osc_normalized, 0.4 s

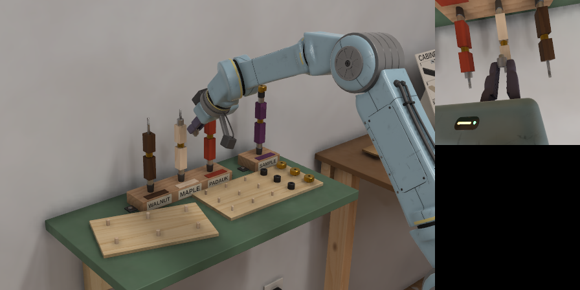R 766 -13 1065, 65 9 -75, -13 99 0, 14. Base. Camera -317 831 1598, 70 -60 -39, -64 -77 1

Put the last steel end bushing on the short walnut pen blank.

[0.088, 0.424, 0.294, -0.002, 0.000, -0.145, 0.78, 0.000, 0.000, 0.000]
